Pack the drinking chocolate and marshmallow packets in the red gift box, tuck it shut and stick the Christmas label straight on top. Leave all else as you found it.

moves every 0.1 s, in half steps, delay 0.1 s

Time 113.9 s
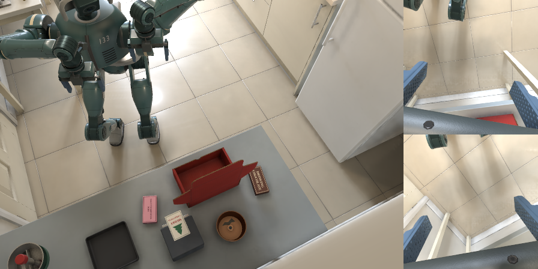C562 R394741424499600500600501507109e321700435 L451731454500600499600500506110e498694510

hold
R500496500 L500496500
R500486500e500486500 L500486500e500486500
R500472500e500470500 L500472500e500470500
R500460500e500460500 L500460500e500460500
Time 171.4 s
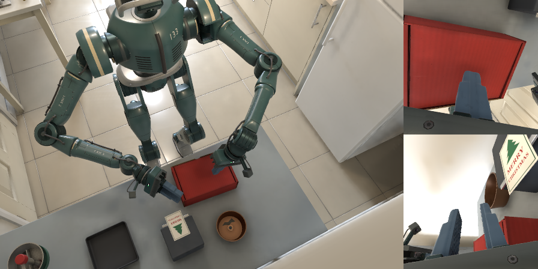C562 R482768331584510447474594476026e365751384 L511767355460590484415457469000e557718435

R479500487518526481500e501530520
R477502487518528481500
R478502489519528484500
R477500489519528484500
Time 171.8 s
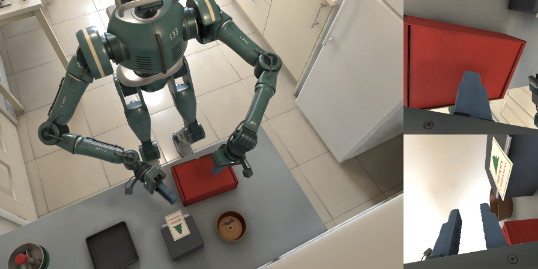C562 R477768328573508433485599495026e366757388 L511767355460590484415457469000e557718435

R478502489517526483500
R488502493511516489500
hold
R500500500
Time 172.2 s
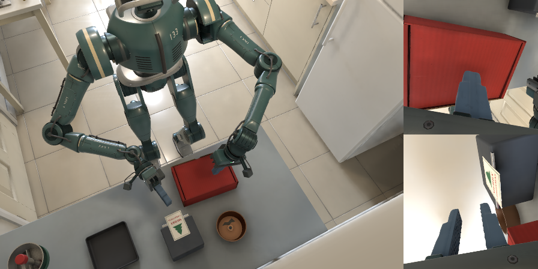C562 R473769326561510422496600509026e367760390 L511767355460590484415457469000e557718435

hold
R499504502
R499524504
R497546503500500500497
R501550496
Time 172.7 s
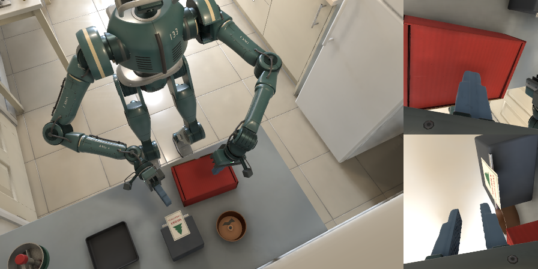C562 R473772326562510422495600509026e367763392 L511767355460590484415457469000e557718435

R505538487500500500497
R512524475500500500497
R516512465
R516506465
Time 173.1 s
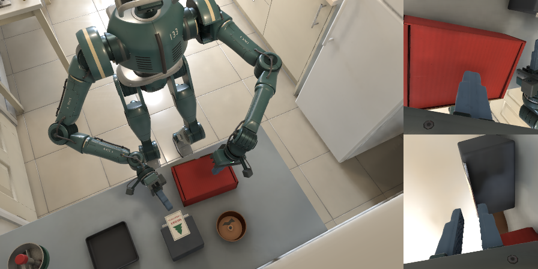C562 R474779323561510422496600509020e370766393 L511767355460590484415457469000e557718435

R513504473
R508502486
hold
R500500500
